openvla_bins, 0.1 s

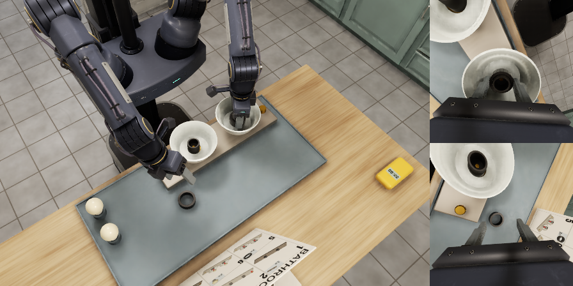R -96 95 968, 39 52 76, 85 12 -52, 68. L 73 -82 1120, -1 51 86, -6 -86 51, 50. Base. Camera 1006, 1 -51 -86

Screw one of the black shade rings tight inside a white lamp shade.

130 133 131 120 98 107 157 128 128 128 127 150 165 103 128 128 128
